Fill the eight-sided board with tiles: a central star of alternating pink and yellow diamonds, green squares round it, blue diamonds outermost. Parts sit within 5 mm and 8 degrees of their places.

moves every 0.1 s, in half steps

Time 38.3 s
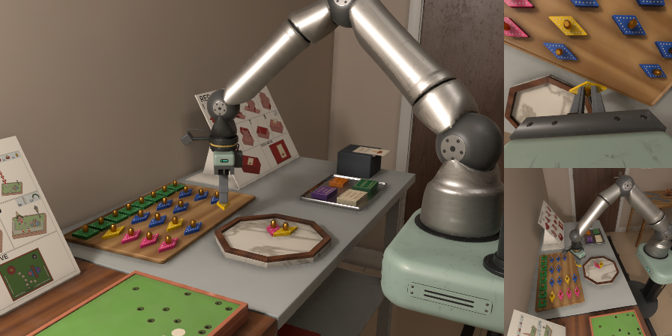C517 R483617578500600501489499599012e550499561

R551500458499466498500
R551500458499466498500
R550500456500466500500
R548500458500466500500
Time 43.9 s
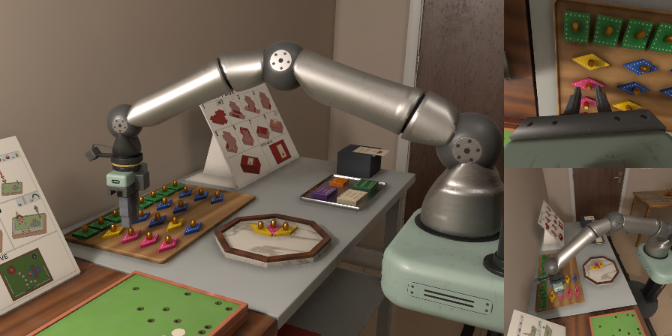C517 R431621552500600500525500597026e515531541

hold
hold
R501518502500502500500
R501534502
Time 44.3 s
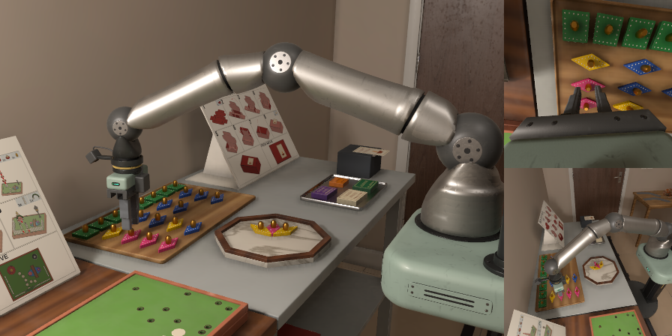C517 R431624552500600500526500597026e515532541

R500532500
R500518500
R500508500
hold
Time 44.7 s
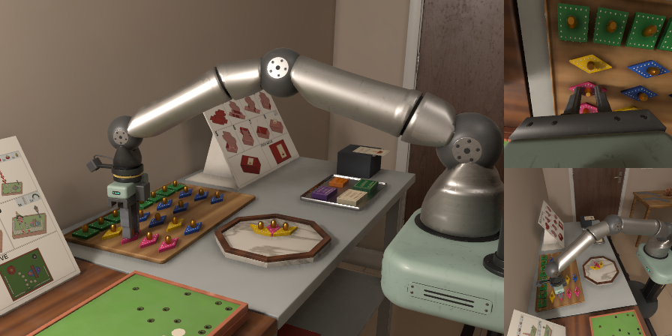C517 R431628552500600500526500597026e514534542

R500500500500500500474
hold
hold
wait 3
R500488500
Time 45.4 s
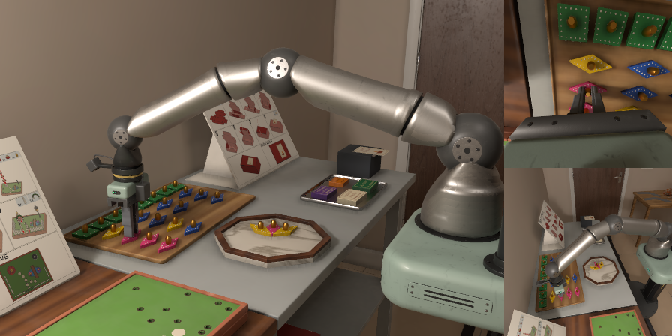C517 R431628552500600500526500597012e514534542

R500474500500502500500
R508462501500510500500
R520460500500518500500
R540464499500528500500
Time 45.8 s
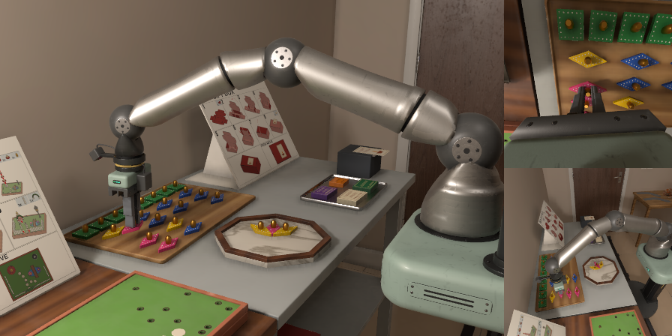C517 R433621552500600500533500595012e516528542

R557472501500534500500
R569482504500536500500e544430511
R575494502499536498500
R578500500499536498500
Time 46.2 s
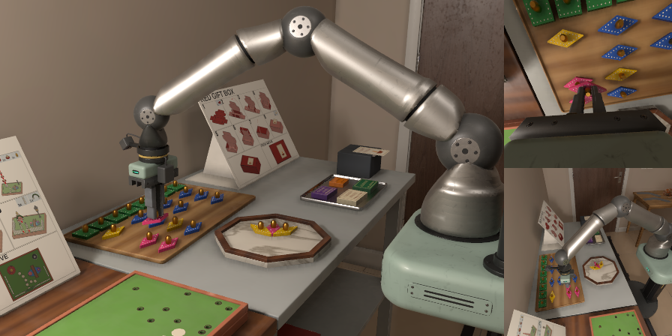C517 R445617552500600500554500584013e525513543

R577500501500536500500
R577498501500536500500
R578500503499536498500
R578500503499536498500
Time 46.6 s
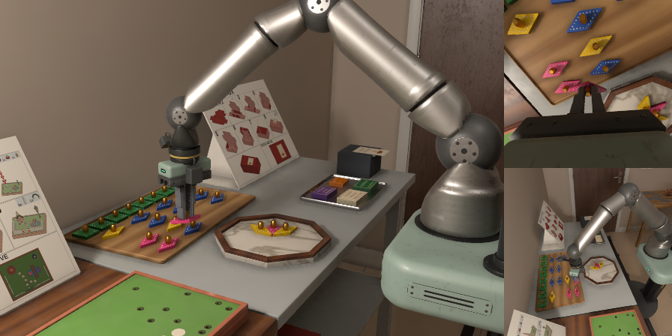C517 R464617553500600500577500564012e534501541

R577500501500536500500
R577500501500536500500
R577500501499536498500
R578500503499536498500
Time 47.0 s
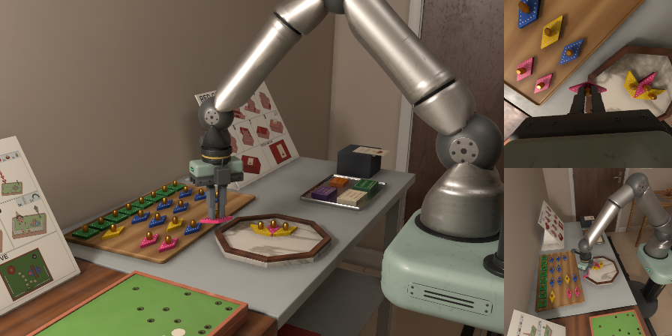C517 R479617553500600500590500543012e542492539

R577498501500536500500
R571498500500536500500
R561502501499534498500
R544512501500530497500
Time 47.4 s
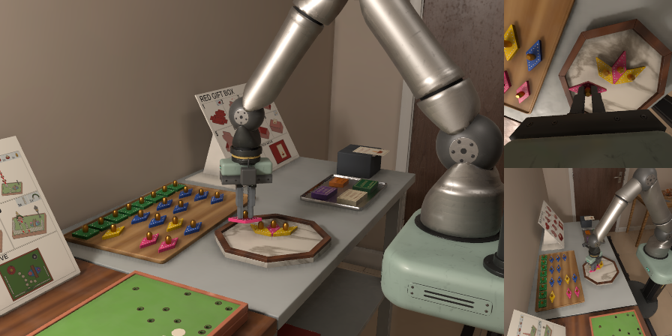C517 R497617553500600499599500514012e549486536

R527520502502522499500
R513516500500512500500
hold
hold
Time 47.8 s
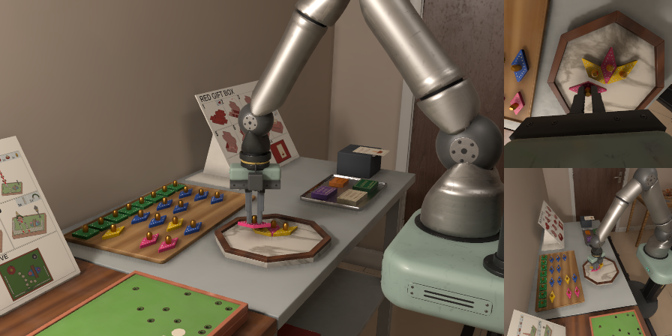C517 R501620553500600500600500503012e548486535

R499500498
hold
hold
hold
R500512500500502500500
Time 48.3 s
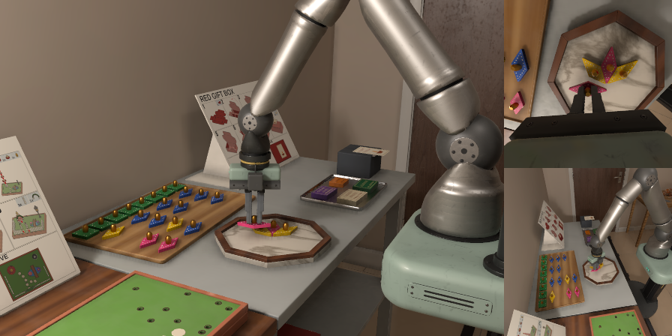C517 R501620553500600500600500503012e548486535

R502524499
R500526500500502500500
R500520500
R501516502
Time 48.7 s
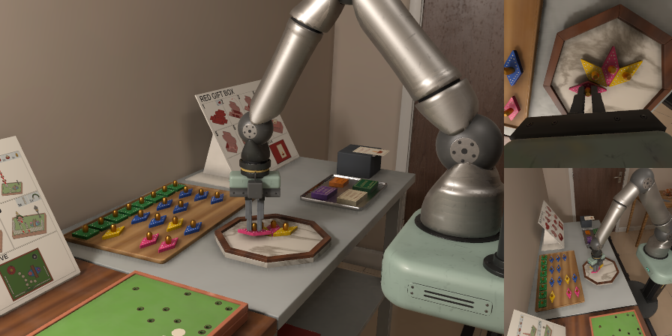C517 R501624553500600500600500501012e545489537

R501512502
R501506502
hold
hold
R500502500500498500514
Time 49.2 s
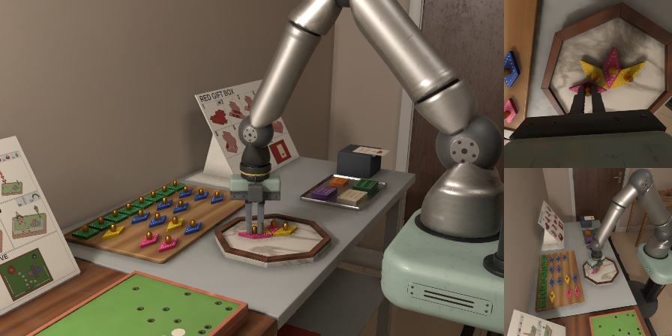C517 R501626553500600500600500501012e544490537

hold
hold
hold
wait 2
R500482500
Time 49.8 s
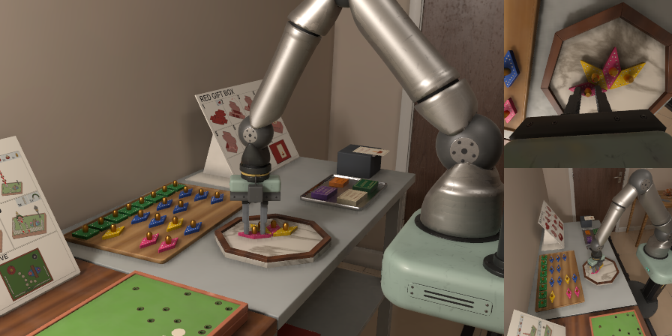C517 R501626553500600500600500502026e544490537

R498466501
R488460501500492500500
R474468502502484499500
R448480502503476500500
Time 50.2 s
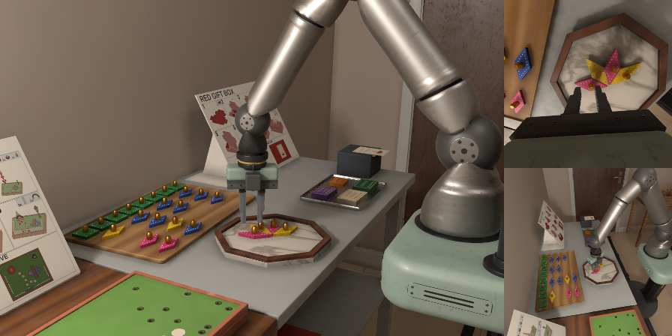C517 R499620554500600500600500506026e547487535

R426494502501468502500e474522515
R408500506501466502500e463534521
R401500506501466502500
R396500503501466502500
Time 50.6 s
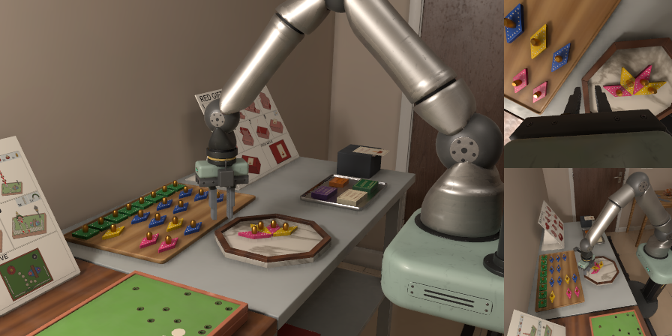C517 R479618555499600501595500533026e540493539

R395502505501466502500
R397502507501466502500
R397500504501466502500
R397500504502468503500
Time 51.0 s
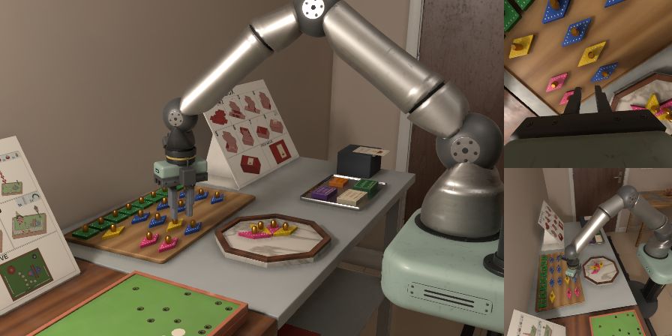C517 R456618556499600501583500556026e529506541

R397500504502468503500
R395500505502466503500
R395500505501466502500
R404500504501466502500
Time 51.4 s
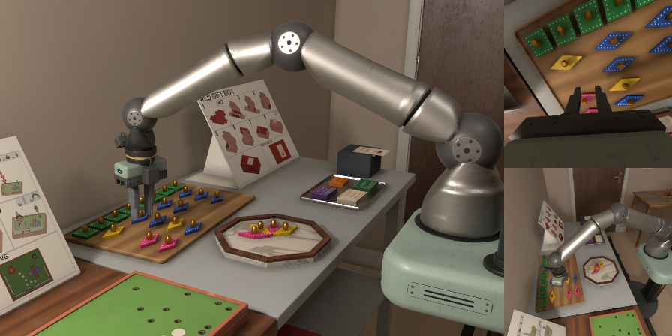C517 R434618557497600502566500575026e517524541

R415502505502468503500
R440512504502474503500
R461522502502480503500
R481514502501488502500
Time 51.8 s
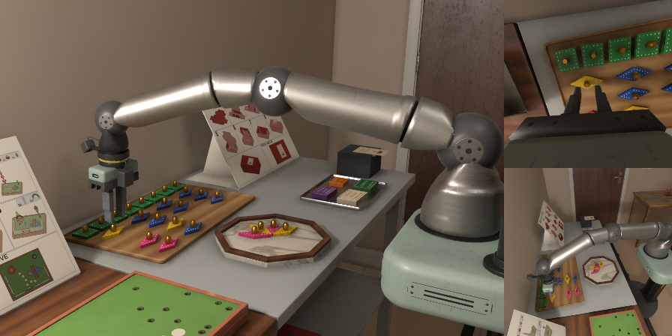C517 R420621557496600502549500587026e510545538

R494504502
hold
hold
hold
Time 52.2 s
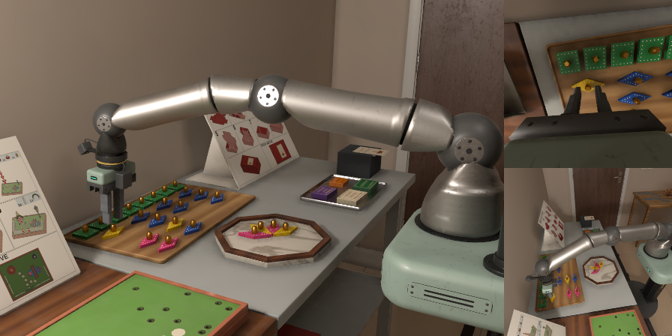C517 R420622557496600502548500588026e509547538

R500516500
R498532501
R498532501
R500520500
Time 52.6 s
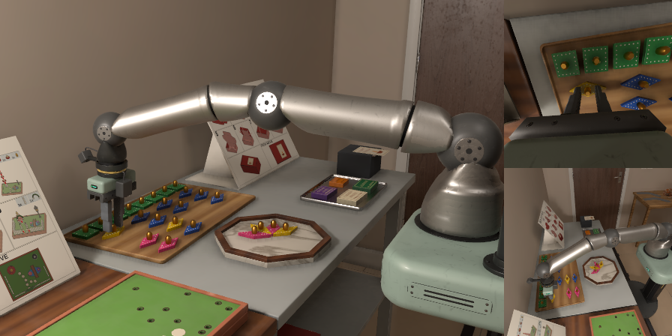C517 R419627558496600502548500588026e509550538

hold
R500504500
hold
R500500500500498500474
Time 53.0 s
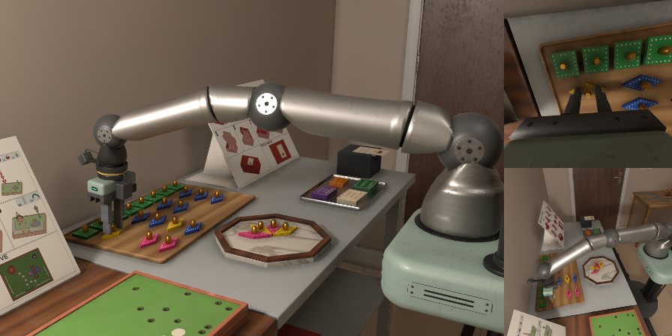C517 R419628558496600502548500588025e509551538

hold
hold
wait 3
R500488500
R502474499500502500500
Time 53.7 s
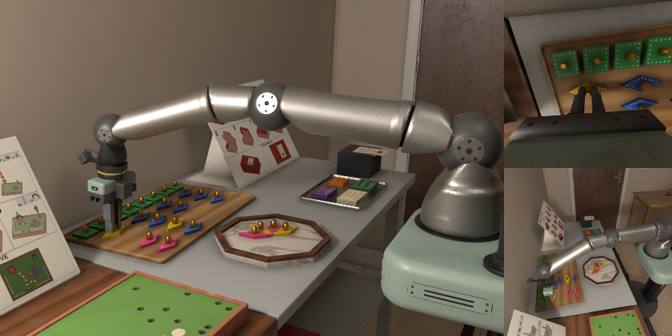C517 R419627558496600502547500588012e509550538

R513462497500504500500
R528460496500506500500
R551462494500510500500
R571470490500512500500e550384522
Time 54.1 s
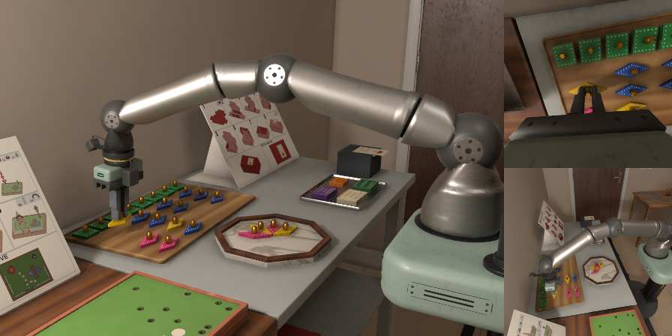C517 R425619557495600503551500586012e513533540

R591482487500512500500
R603496486499512498500
R609500484499514498500
R609502484499514498500
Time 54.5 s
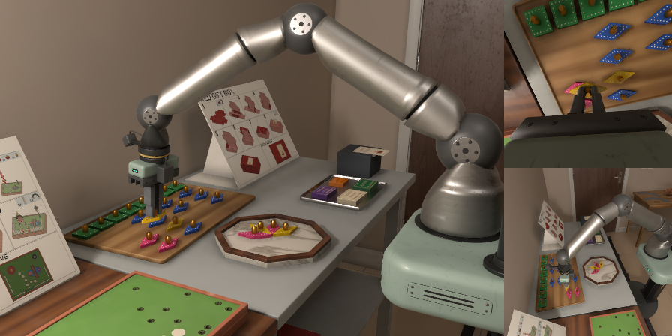C517 R447616554495600503560500580012e526510542

R609502484499512498500
R607502485499512498500
R607500485499512498500
R607500485499512498500
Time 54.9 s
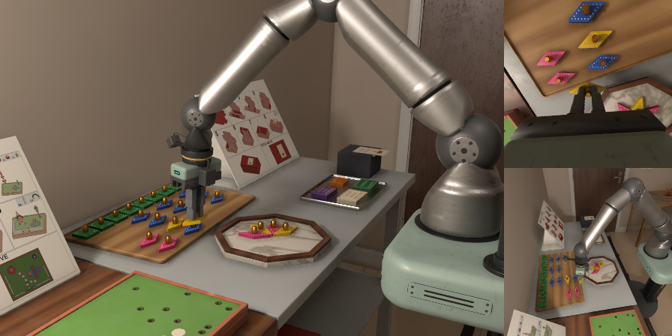C517 R470617551495600503567501574012e538495539

R607500485500512497500
R606502486500514497500
R599500487499514498500
R587502488500512500500
